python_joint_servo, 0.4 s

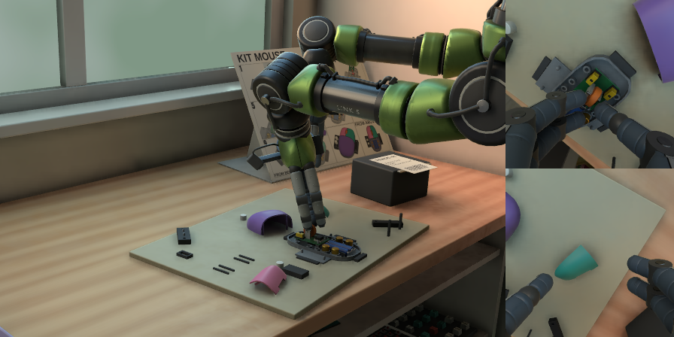R joints -18 20 72 39 -100 81, 532 -1 92, 0 0 -100, 52 -86 0, 71, tips 0 -44 146, 12 43 146, -12 43 147. L joints -4 1 92 29 -84 135, 430 146 54, -34 3 -94, 56 -80 -23, 7, tips 0 13 146, 12 -12 147, -12 -11 147. Torso joints 698. Base. Camera -137 1069 457, 58 -77 -29, -79 -61 3
right.servo_j([-0.317, 0.357, 1.252, 0.686, -1.740, 1.417])
right.gripper.move(0.071)
right.move_thumb(0.000, -0.044, 0.146)
right.move_index(0.012, 0.043, 0.146)
right.move_middle(-0.012, 0.043, 0.147)
left.servo_j([-0.069, 0.011, 1.599, 0.500, -1.471, 2.360])
left.gripper.move(0.007)
left.move_thumb(0.000, 0.013, 0.146)
left.move_index(0.012, -0.012, 0.147)
left.move_middle(-0.012, -0.011, 0.147)
torso.move(0.698)
base.move(0.000, 0.000, 0.000)

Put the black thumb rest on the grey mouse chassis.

right.move_thumb(0.000, -0.044, 0.145)
right.move_index(0.012, 0.044, 0.146)
right.move_middle(-0.012, 0.044, 0.147)
left.servo_j([-0.068, 0.008, 1.643, 0.498, -1.507, 2.378])
left.gripper.move(0.008)
left.move_thumb(0.000, 0.014, 0.146)
left.move_index(0.012, -0.011, 0.146)
